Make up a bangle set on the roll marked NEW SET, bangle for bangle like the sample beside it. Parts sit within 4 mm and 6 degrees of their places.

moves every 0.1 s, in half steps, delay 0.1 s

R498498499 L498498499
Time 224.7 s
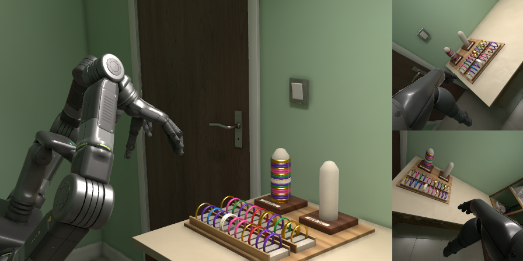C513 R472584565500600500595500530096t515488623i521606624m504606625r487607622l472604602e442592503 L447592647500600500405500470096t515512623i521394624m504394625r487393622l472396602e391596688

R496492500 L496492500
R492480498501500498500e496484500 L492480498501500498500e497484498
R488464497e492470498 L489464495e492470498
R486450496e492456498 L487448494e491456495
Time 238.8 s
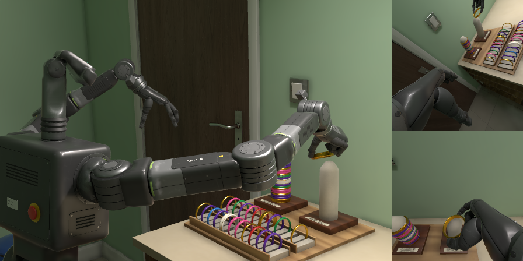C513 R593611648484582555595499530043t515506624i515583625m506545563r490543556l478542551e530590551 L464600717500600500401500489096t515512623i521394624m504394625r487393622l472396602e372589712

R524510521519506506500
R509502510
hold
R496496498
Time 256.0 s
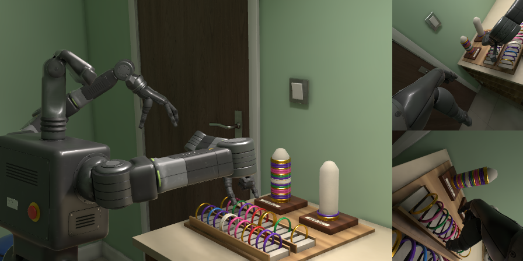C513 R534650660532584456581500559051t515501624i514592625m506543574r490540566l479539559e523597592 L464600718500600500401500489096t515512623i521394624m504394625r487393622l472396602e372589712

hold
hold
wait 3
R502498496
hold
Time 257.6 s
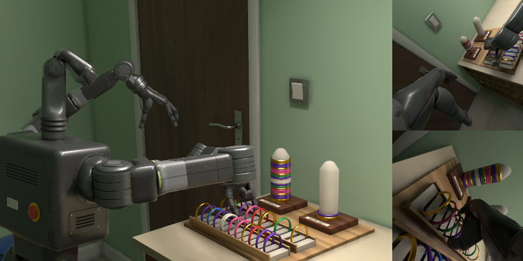C513 R534659660532584456581500559043t513507624i514585625m506543574r490540566l479539559e523602593 L464600718500600500401500489096t515512623i521394624m504394625r487393622l472396602e372589712

Ri501488500m500500497l501500497
R499498497t502513500i501488500m500500497r500500497l501501497
Rm500500497r500500497l501500498
Rm500500497l500500498
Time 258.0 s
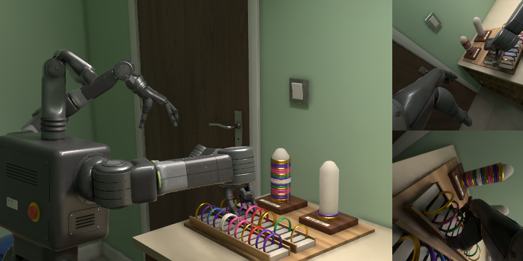C513 R534660660532584456581500559042t515508624i515585625m507543570r491540563l479539556e523602593 L464600718500600500401500489096t515512623i521394624m504394625r487393622l472396602e372589712

R499488497m500500497r500500497l500500498
R499468497
R502442496507502503500t501512499m500500497r499501497l500501498
R502422494518504508500
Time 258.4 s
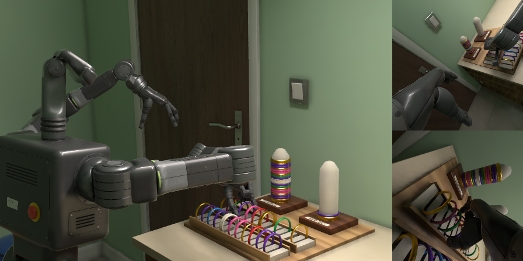C513 R534658660532584456581500559041t515508625i515585626m507544567r491540559l479540553e523601592 L464600718500600500401500489096t515512623i521394624m504394625r487393622l472396602e372589712

R509410493529508513500
R520408489534508517500i501487499m500501498r500501499l500501499
R536414487536510518500
R549420487536510518500
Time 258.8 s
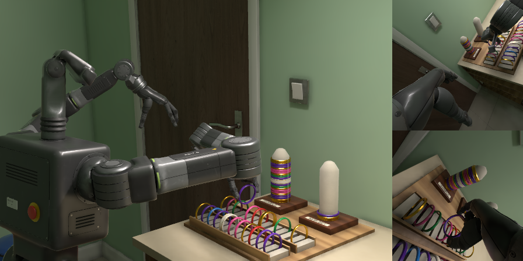C513 R536642659523592470583497555041t516508624i515585626m507544564r490541557l479541552e526594584 L464600718501600500401500489096t515512623i521394624m504394625r487393622l472396602e372589712

R561432485536510518500t500512500m500501499r500501499
R570438485537508516500
R575446483537508516500
R577452483537508516500
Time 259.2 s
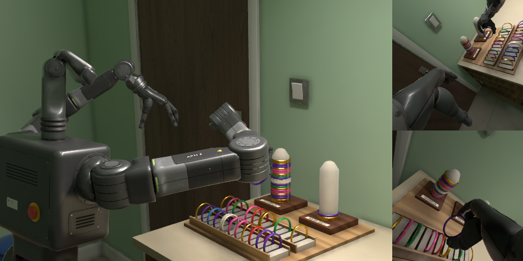C513 R547628658510599493587495548043t515507624i515584625m507545563r490542556l478541551e530592570 L464600718500600500401500489096t515512623i521394624m504394625r487393622l472396602e372589712

R580456482536510518500
R580460482536510518500
R581464483537510516500
R584468482537510516500
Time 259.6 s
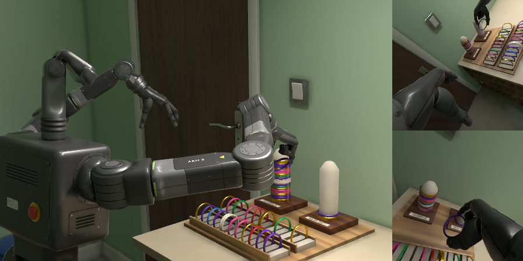C513 R563619656497598518591495541043t515507625i515584625m507545562r490542556l478541551e531594561 L464600718500600500401500489096t515512623i521394624m504394625r487393622l472396602e372589712

R586474483537510516500
R586482483537510516500
R587490485537510516500
R585498485537508516500
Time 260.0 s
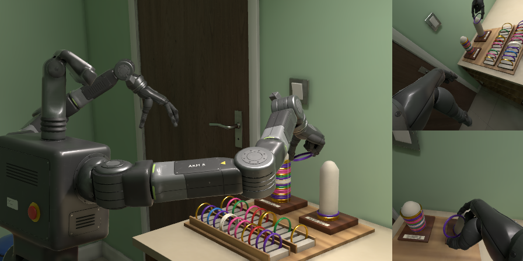C513 R580614654488590543594497534043t515507625i515584625m507545562r490542556l478541551e531597556 L464600717500600500401500489096t515512623i521394624m504394625r487393622l472396602e372589712

R573504488532508512500
R555506489525508509500
R533504495517504507500
R512500497507502503500
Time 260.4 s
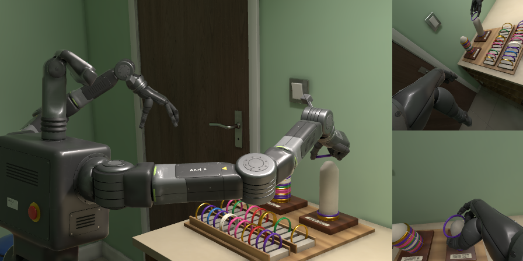C513 R596614652482577562596500528043t515507625i515584625m507545562r490542556l478541551e531601558 L464600717500600500401500489096t515512623i521394624m504394625r487393622l472396602e372589712

hold
hold
R498496499
hold
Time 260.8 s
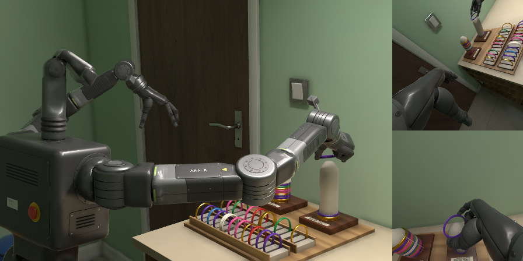C513 R598614652482574564596500527043t515507625i515584625m507545562r490542556l478541551e531601558 L464600717500600500401500489096t515512623i521394624m504394625r487393622l472396602e372589712

hold
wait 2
R494496499
R493494501
hold
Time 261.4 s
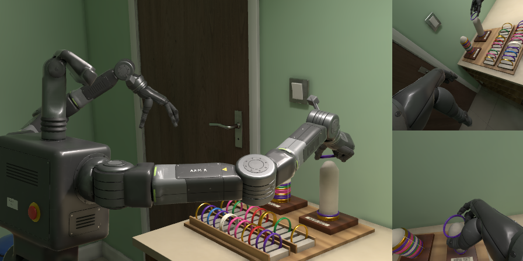C513 R598614652482574564596500527043t515507625i515584625m507545562r490542556l478541551e531601558 L464600717500600500401500489096t515512623i521394624m504394625r487393622l472396602e372589712

hold
hold
R498514499503500499500
R501530498505498498500
R499538497505500498500
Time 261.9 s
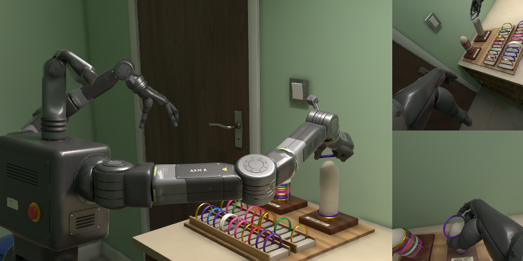C513 R598615652482574565596500527043t515507625i515584625m507545562r490542556l478541551e531602558 L464600717500600500401500489096t515512623i521394624m504394625r487393622l472396602e372589712

R499534497506500501500
R498526495515500505500
R500520489527500507500
R500522489534500508500
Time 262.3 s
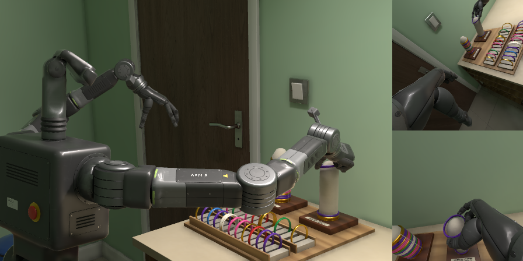C513 R598622652481570569596499528043t515507625i515584625m507545562r490542556l478541551e531606555 L464600717500600500401500489096t515512623i521394624m504394625r487393622l472396602e372589712

R499524493532500507500
R497532497520500504500
R496540500
R496552500502500501500
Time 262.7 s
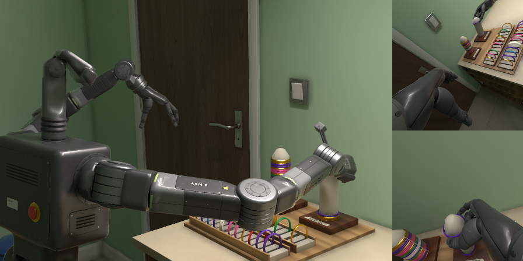C513 R598627651478554581596498527043t515507625i515585625m507545562r490542556l478541551e530614550 L464600717500600500401500489096t515512623i521394624m504394625r487393622l472396602e372589712

R496564500
R497576501
R497576501
R496572498
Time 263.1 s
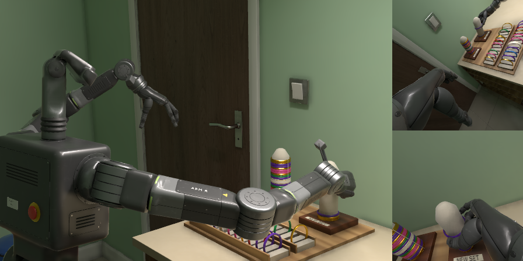C513 R598640651478553582596498527042t515508625i515585625m507545562r490542556l478541551e529620551 L464600717500600500401500489096t515512623i521394624m504394625r487393622l472396602e372589712

R496560498
R498550499
R497538501t500509500i500491500r500501499
R497522501t500503500i500497500r500501500
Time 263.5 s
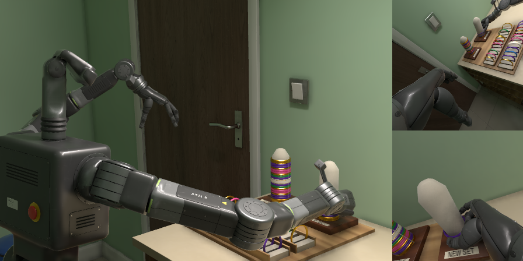C513 R598654651478553582596498527042t515508625i515585625m507545562r490542556l478541551e527627553 L464600717500600500401500489096t515512623i521394624m504394625r487393622l472396602e372589712

R496512498t500499500i500501500r500499500
Rt500499500i500501500r500499500
Rt500498500i500502500
R497496501t500498500i500502500
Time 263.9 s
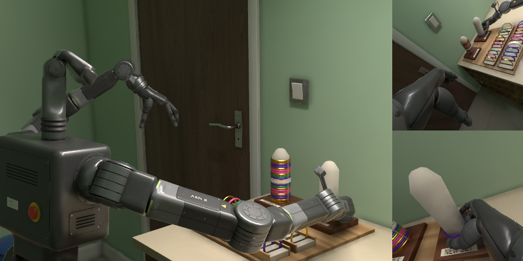C513 R598658651478553582596498527045t515506625i515587625m507545562r490542556l478541551e526629553 L464600717500600500401500489096t515512623i521394624m504394625r487393622l472396602e372589712

Rt500495500i500506500m500499502r500500502l500499501
Rt500496500m500499505r500499504l501498503
Rt500498500i500503500m500499506l500498505
R500494491498500499500m500500506r500499506
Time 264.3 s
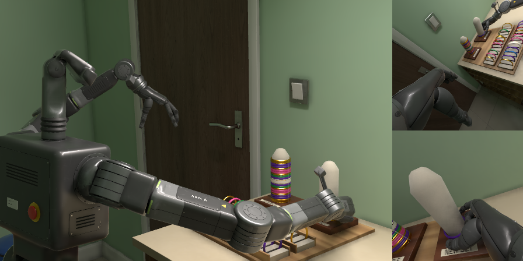C513 R598658651478553582596498527051t515502625i514592625m507544565r490541558l478540553e526629554 L464600717500600500401500489096t515512623i521394624m504394625r487393622l472396602e372589712

R505486474493498497500m500500506
R508478462483496493500m500499505r500500504l501500502
R508472457475496487500
R500472459468494484500r500500502l500500502
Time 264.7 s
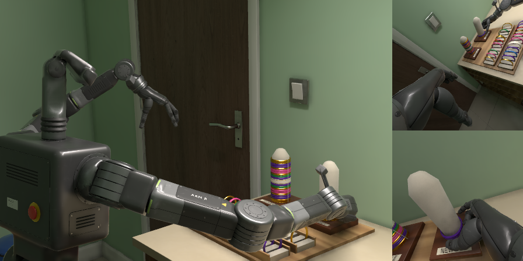C513 R600656647478558578596498529051t515502625i514593625m507544573r490540564l478539557e527626551 L464600717500600500401500489096t515512623i521394624m504394625r487393622l472396602e372589712

R494470458464494482500l500500502
R485468463463494484500
R476466465465494485500
R469468471465492485500
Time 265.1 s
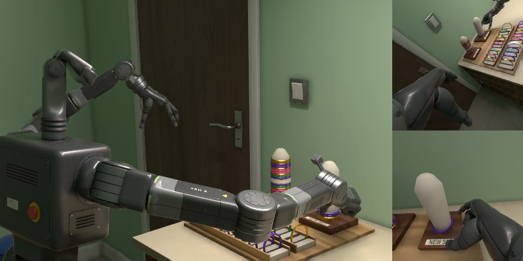C513 R599652638483577562594494533051t515502625i514593625m507543574r490540566l479539559e528617544 L464600717500600500401500489096t515512623i521394624m504394625r487393622l472396602e372589712

R464468473463492484500
R461468479463494484500
R459470480466494483500
R456474481466492483500
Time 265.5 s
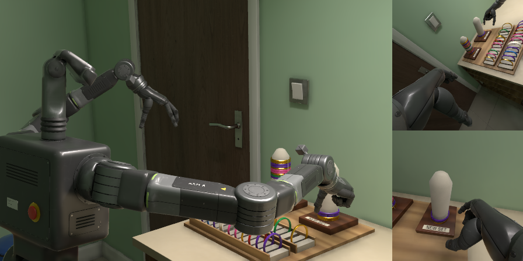C513 R593646632491591540592492539051t515502625i514593625m507543574r490540566l479539559e528611539 L464600717500600500401500489096t515512623i521394624m504394625r487393622l472396602e372589712

R456476481465492485500
R457478479465494485500
R455480478463494484500
R453482477463494484500
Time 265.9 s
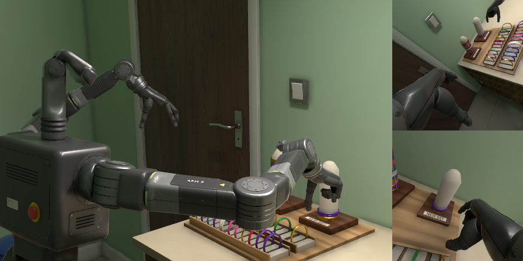C513 R586642626501599517589492545051t515502625i514593625m507543574r490540566l479539559e528607536 L464600717500600500401500489096t515512623i521394624m504394625r487393622l472396602e372589712

R452484479463494484500
R455490478465494485500
R455494478465492485500
R455502478465492485500
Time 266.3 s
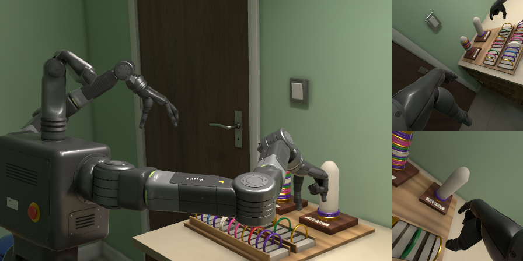C513 R577640621512599493586493551051t515502625i514593625m507543574r490540566l479539559e528605536 L464600717500600500401500489096t515512623i521394624m504394625r487393622l472396602e372589712

R455510478463494484500
R460522482463494484500
R470534489465494485500e506502522
R479542493471494487500
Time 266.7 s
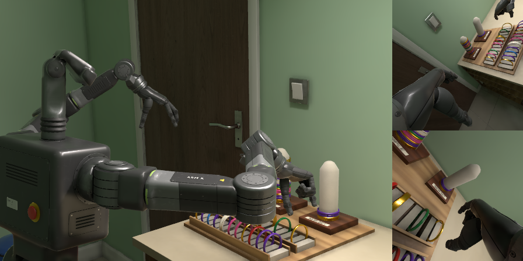C513 R569642615525592469583496556051t515502625i514593625m507543574r490540566l479539559e529605538 L464600717500600500401500489096t515512623i521394624m504394625r487393622l472396602e372589712

R488538497480496491500
R494528499489498495500
R498512499494500498500
R498500499
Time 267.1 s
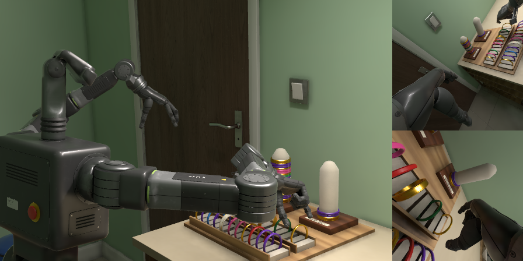C513 R567649614532584457581500559051t515502625i514593625m507543574r490540566l479539559e529606541 L464600718500600500401500489096t515512623i521394624m504394625r487393622l472396602e372589712

hold
hold
R497520501
R497542501t500501500i501497500
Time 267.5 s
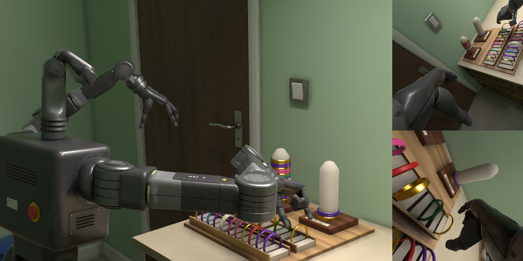C513 R567650614532584456581500559051t515502625i514593625m507543574r490540566l479539559e529606542 L464600717500600500401500489096t515512623i521394624m504394625r487393622l472396602e372589712

R498550499t500507500i501492500
R498538499t500510500i500488500
R498524499t500510500i500495500
R498510499t500499500
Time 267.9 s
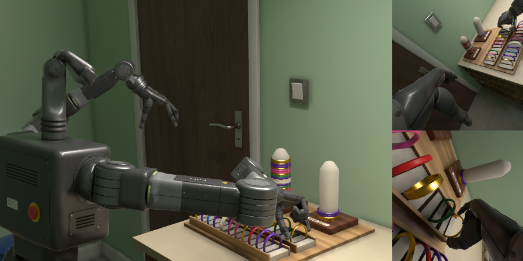C513 R567659614532584456581500559042t514507625i515585625m507543574r490540566l479539559e529609542 L464600718500600500401500489096t515512623i521394624m504394625r487393622l472396602e372589712

Rt501503500i501494500m500500499r500500499l500500499
Rt501508500i501488500m500500497r500500497l500500497
Rt501511500i501488500l501500497
Rt501512499i501488499m500500497r500500497
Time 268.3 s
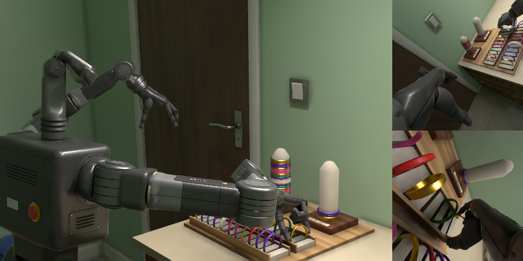C513 R567660614532584456581500559042t515507625i515584625m507543572r491540564l479539557e529610542 L464600718500600500401500489096t515512623i521394624m504394625r487393622l472396602e372589712

Rm500500497r500500497l501501498
Rm500500497l500501498
R498498499m500500497r500500497l500500498
R499498497m500500497r499500497l500500498
hold
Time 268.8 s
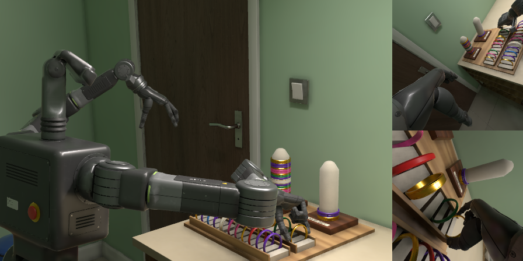C513 R567660614532584456581500559042t515507624i515584625m507543568r491540561l479540554e529610542 L464600718500600500401500489096t515512623i521394624m504394625r487393622l472396602e372589712

Rm500500497r500501497l500501498
hold
hold
R498478499m500501499r499501499l500501499
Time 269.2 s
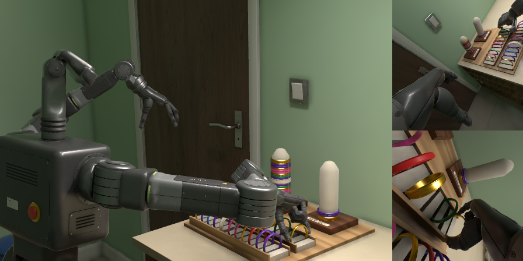C513 R567660614532584456581500559042t515507624i515585625m507543564r490541557l479541552e529610542 L464600718500600500401500489096t515512623i521394624m504394625r487393622l472396602e372589712

R498456499502500501500
R499432497513504506500
R500422496523506512500t500512500m500501499r500502499
R503414497532508516500
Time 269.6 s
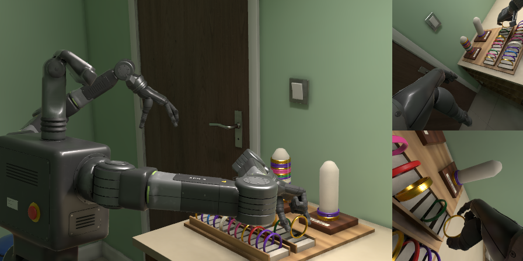C513 R567651614529587460582499557042t516507624i515584625m507544563r490542556l478541551e529607541 L464600718500600500401500489096t515512623i521394624m504394625r487393622l472396602e372589712

R508414501535508515500
R515418506537510516500
R520422515536510518500
R525428524536508518500
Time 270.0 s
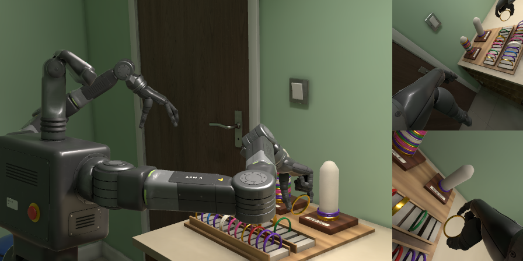C513 R569635615516597481586496551043t515507624i515584625m507545562r490543556l478541551e528603535 L464600717500600500401500489096t515512623i521394624m504394625r487393622l472396602e372589712

R528432530535508515500
R533438534535510515500
R536442537537510516500
R537450540537508516500
